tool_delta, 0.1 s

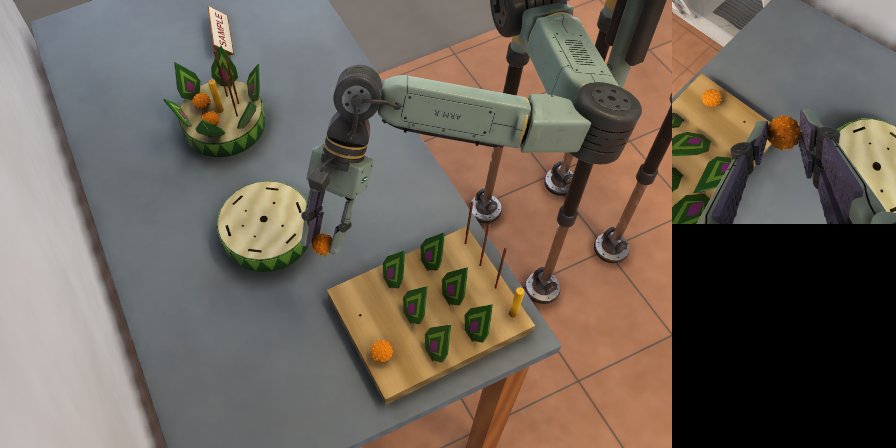R -87 1007 617, -27 84 -48, -87 0 49, 33. Base. Camera 1913, -6 84 54, 100 7 0

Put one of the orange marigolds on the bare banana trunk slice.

R487550482490500515498 B500500500
